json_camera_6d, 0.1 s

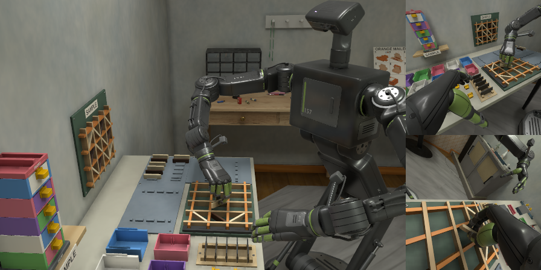R 59 215 1245, 0 96 29, 62 23 -75, 3, tips 15 38 124, 24 55 125, 6 56 125, -10 38 60, -22 41 51. L 192 243 931, -2 58 82, 97 21 -13, 96, tips 15 12 123, 21 -106 124, 4 -106 125, -13 -107 122, -28 -104 102. Base. Camera 731, -2 -92 -38
{"right": {"position": [0.059, 0.215, 1.245], "rotation": [0.784, -0.183, 0.594, 0.621, 0.227, -0.750], "gripper": 0.003, "thumb": [0.015, 0.038, 0.124], "index": [0.024, 0.055, 0.125], "middle": [0.006, 0.056, 0.125], "ring": [-0.010, 0.038, 0.060], "little": [-0.022, 0.041, 0.051]}, "left": {"position": [0.192, 0.243, 0.931], "rotation": [0.247, -0.789, 0.562, 0.969, 0.211, -0.131], "gripper": 0.096, "thumb": [0.015, 0.012, 0.123], "index": [0.021, -0.106, 0.124], "middle": [0.004, -0.106, 0.125], "ring": [-0.013, -0.107, 0.122], "little": [-0.028, -0.104, 0.102]}, "base": [0.000, 0.000, 0.000]}

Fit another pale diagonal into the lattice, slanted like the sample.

{"right": {"position": [0.058, 0.216, 1.246], "rotation": [0.784, -0.183, 0.593, 0.621, 0.227, -0.750], "gripper": 0.000, "thumb": [0.017, 0.053, 0.118], "index": [0.022, 0.047, 0.122], "middle": [0.005, 0.048, 0.121], "ring": [-0.010, 0.038, 0.060], "little": [-0.021, 0.041, 0.052]}, "left": {"position": [0.192, 0.243, 0.931], "rotation": [0.247, -0.789, 0.563, 0.969, 0.210, -0.131], "gripper": 0.096, "thumb": [0.015, 0.012, 0.123], "index": [0.021, -0.106, 0.124], "middle": [0.004, -0.106, 0.125], "ring": [-0.013, -0.107, 0.122], "little": [-0.028, -0.104, 0.102]}, "base": [0.000, 0.000, 0.000]}
